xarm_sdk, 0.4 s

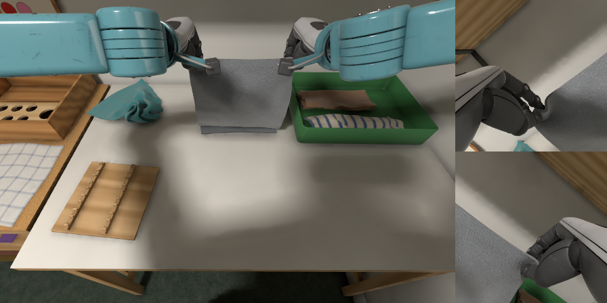R 598 -131 270, 44 10 -89, 90 0 44, 0, tips 14 43 122, 19 56 125, 4 56 124. L 601 72 270, 44 -11 -89, -90 0 -44, 0, tips 15 -42 123, 26 -52 125, 4 -54 124. Base. Head 0 52. Camera 166 0 519, 62 0 -78, 0 -100 0
right.set_servo_cartesian([598.5, -130.9, 270.1, 153.8, -5.5, 92.4])
right.set_gripper_position(0)
right.move_thumb(13.9, 42.9, 122.2)
right.move_index(19.4, 56.1, 125.0)
right.move_middle(3.6, 55.6, 124.2)
left.set_servo_cartesian([600.8, 72.3, 270.2, -153.7, -5.4, -92.9])
left.set_gripper_position(0)
left.move_thumb(15.1, -42.4, 122.7)
left.move_index(26.1, -51.7, 124.9)
left.move_middle(3.6, -53.5, 124.0)
base.move(0.0, 0.0, 0.0)
head.move(0.0, 51.6)

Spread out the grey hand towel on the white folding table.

right.set_servo_cartesian([564.1, -130.9, 233.9, 156.8, -5.7, 92.1])
right.move_thumb(17.6, 62.5, 113.3)
right.move_index(19.6, 40.0, 117.8)
right.move_middle(4.7, 50.1, 121.3)
left.set_servo_cartesian([566.2, 71.9, 234.1, -156.7, -5.6, -92.6])
left.move_thumb(18.2, -62.9, 113.2)
left.move_index(19.9, -37.8, 117.4)
left.move_middle(4.4, -47.9, 121.2)
